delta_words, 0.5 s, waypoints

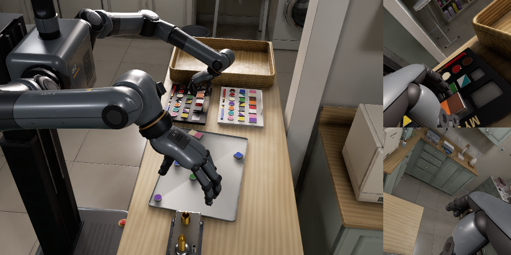R 6 582 541, 0 100 0, 91 0 -41, 96, tips 17 -13 122, 29 106 123, 6 107 125, -18 107 121. L 61 979 1446, 3 100 2, 99 -3 -12, 30, tips 16 -22 124, 26 -69 125, 6 -70 124, -13 -42 58. Base. Camera 1033, 1 63 77, 100 -2 0

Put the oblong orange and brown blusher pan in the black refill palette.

R near 1 tipaway 0t500500500 L down 16 away 6 cw 1 close 14t501494499i500503500m500502500r500501501 B500500500
